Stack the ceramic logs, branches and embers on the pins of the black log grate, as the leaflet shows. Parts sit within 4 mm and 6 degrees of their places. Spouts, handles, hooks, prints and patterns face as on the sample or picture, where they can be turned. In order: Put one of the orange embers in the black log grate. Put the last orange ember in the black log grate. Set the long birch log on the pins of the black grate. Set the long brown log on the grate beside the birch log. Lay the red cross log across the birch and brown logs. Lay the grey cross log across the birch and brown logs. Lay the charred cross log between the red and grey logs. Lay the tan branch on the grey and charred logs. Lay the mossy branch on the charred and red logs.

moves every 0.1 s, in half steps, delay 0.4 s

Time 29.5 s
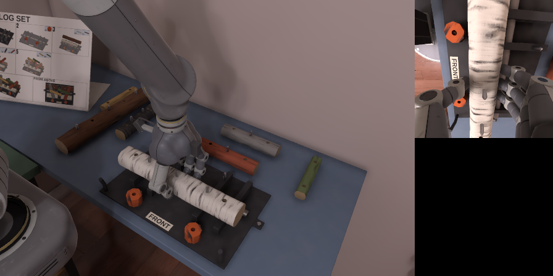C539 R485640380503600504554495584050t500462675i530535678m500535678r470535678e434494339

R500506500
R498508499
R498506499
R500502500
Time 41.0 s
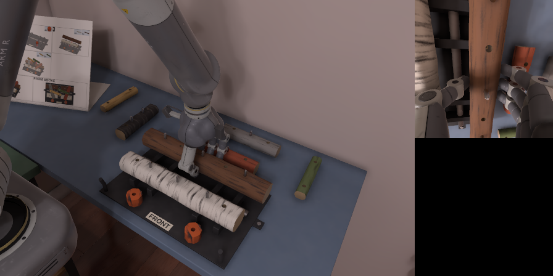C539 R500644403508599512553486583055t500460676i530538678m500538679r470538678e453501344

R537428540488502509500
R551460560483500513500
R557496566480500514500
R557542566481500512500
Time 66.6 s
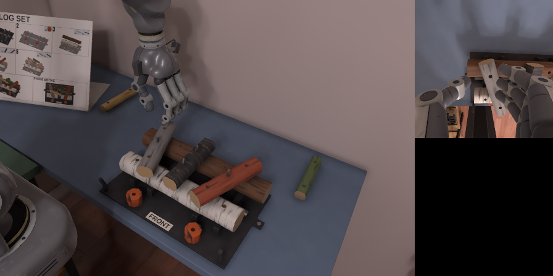C539 R469619428504600496584494445050t500462676i530536678m500536678r470536678e433497355

R431524606
R431524606
R433524607
R434528605
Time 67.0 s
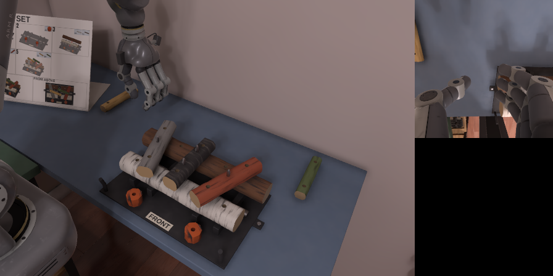C539 R454625451504600496584494445050t500462676i530536678m500536678r470536678e435504371

R437546600
R444560592
R462554566
R478538538
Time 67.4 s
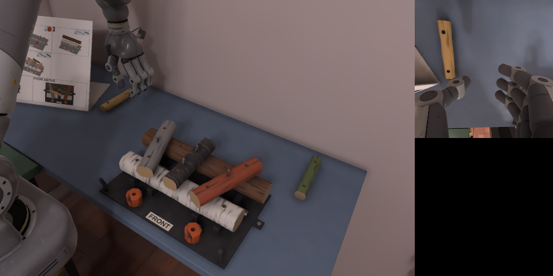C539 R437631478504600497584495445050t500462676i530536678m500536678r470536678e431520394

R494518515
R500506504
R503500499502500501500
hold
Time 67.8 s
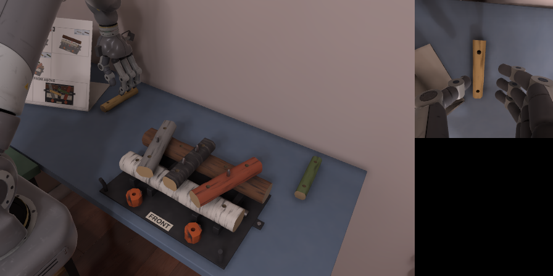C539 R426641494504600496584494445050t500462676i530536678m500536678r470536678e427533406

hold
hold
R500514500t500505500i500495500m500495500r500495500e511506502
R501528498502502501500e511510504
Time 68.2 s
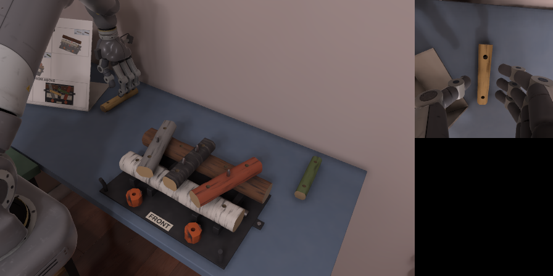C539 R425644496504600497584495445050t500462676i530536678m500536678r470536678e426535408

R504538498t500501500i500500501m500499500r500499500
R501536498t500505499i500498500m500498500r500497499
R501530498t500500501i500500501m500501500r500499500
R501520498t500504500i500497500m500498500r500497500
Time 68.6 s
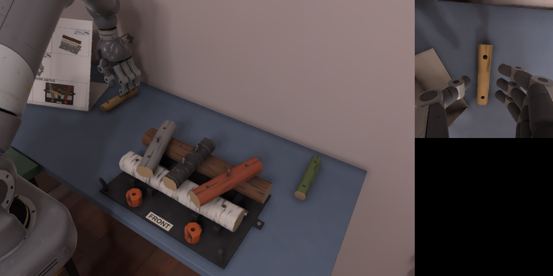C539 R425646496504600498583495445047t500464676i530534678m500534678r470534678e428536408

Rt500506499i500496499m500496500r500496500
Rt500500499i500499499m500499500r500499500
Rt500498500r500501500
R502500501
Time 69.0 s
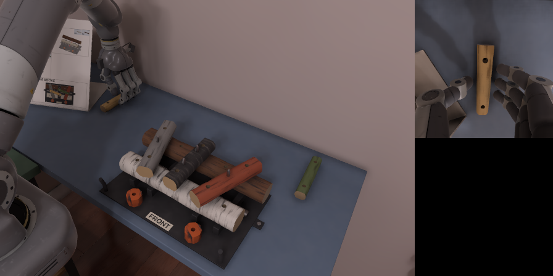C539 R425652496503600498583496445042t500467675i530532678m500532678r470532678e428539409

Rt500503501i500496500m500496500r500496500
Rt500511500i500489500m500488500r500488500
R500502500
Rt500501500i500501500m500499500r500499500
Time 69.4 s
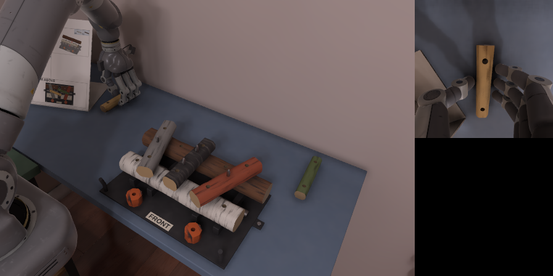C539 R425653496503600498583496444038t500469675i530530678m500530678r470530678e428539409

R500502500t500505498i500500499m500499499r500498499
R498504499t500513495i500496498m500495497r500494497
Rt500521492i500490497m500490496r500489496
Rt500519493m500490497
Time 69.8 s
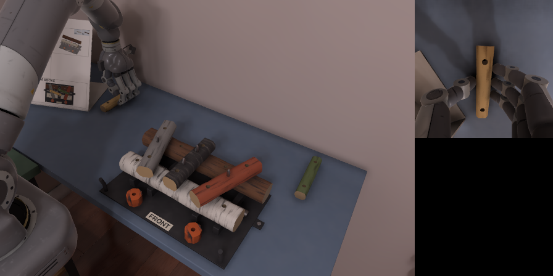C539 R425654496504600498583496444026t500474676i530523678m500523678r470523678e428539410

Rt500519493i500490498m500490497r500489497
R504498498500498500500
R508486486500494500500
R517470471500488500500i500491497
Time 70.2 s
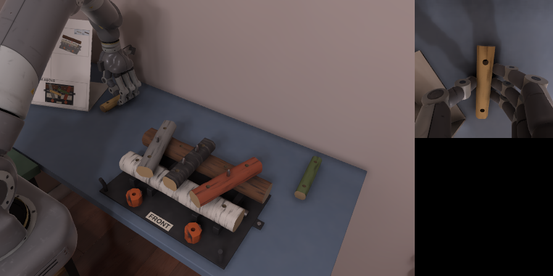C539 R425654496504600498583496445024t500476675i530523677m500523677r470523678e428539410

R530440445500480500500
R540416424500472500500
R546404413499468502500
R547404412499466502500e527418407
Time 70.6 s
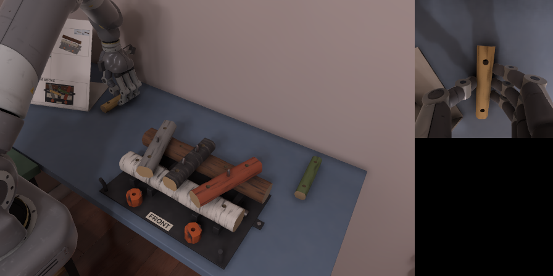C539 R426652494504600498585496447024t500476675i530523678m500523677r470523678e429538409

R548410410497466501500e519424404
R551418405498464499500e510432404
R553440397498460499500
R557462390497458501500
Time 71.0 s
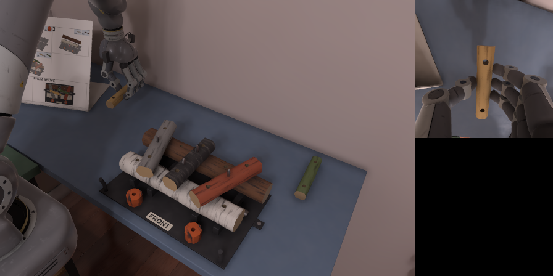C539 R435634477504600500594497467024t500476675i530523677m500523677r470523678e434520393

R561476388497458501500
R562482386497456501500
R560484385497456501500
R562484386497456501500
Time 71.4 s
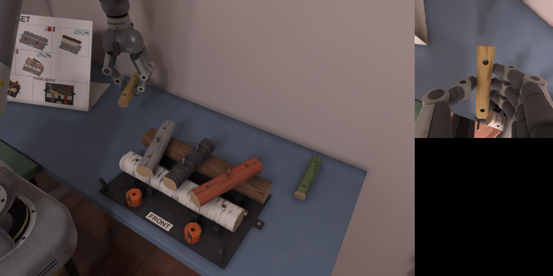C539 R447619456504600502600496495024t500476675i530523677m500523677r470523678e436504371

R562486386498456499500
R562490386498458499500
R560506389498458499500
R556524396497460501500
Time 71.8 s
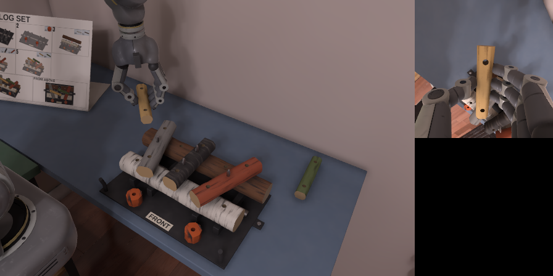C539 R462615428504600503594496532024t500476675i530523677m500523677r470523678e430494347

R540530424497470501500
R524524456498482499500
R510512483t500518493i500490496
R502504497
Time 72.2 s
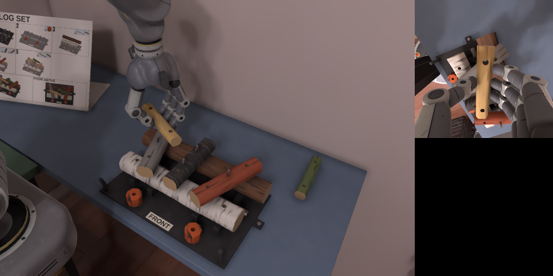C539 R474615406503600504582495557024t500476675i530523677m500523677r470523678e423492338

hold
hold
hold
R499502502498498499500
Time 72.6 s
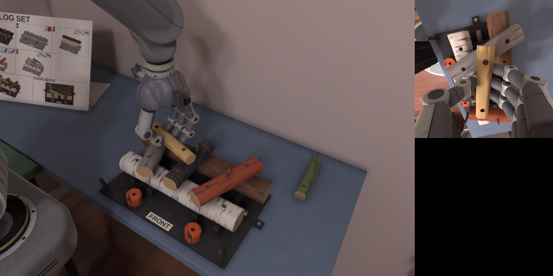C539 R478620397503600504574495567024t500476675i530523677m500523677r470523678e423491336

R499504502
R499506502
R500508500
R500508500
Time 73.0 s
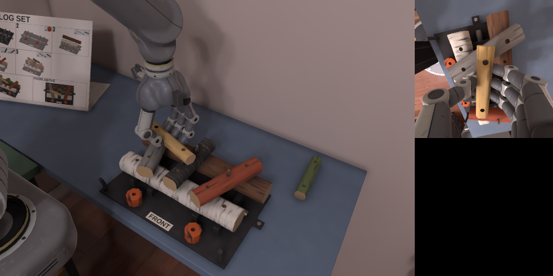C539 R478620397503600503574496567024t500476675i530523677m500523677r470523678e423491336

R500508500
R500508500
R500510500
R500510500
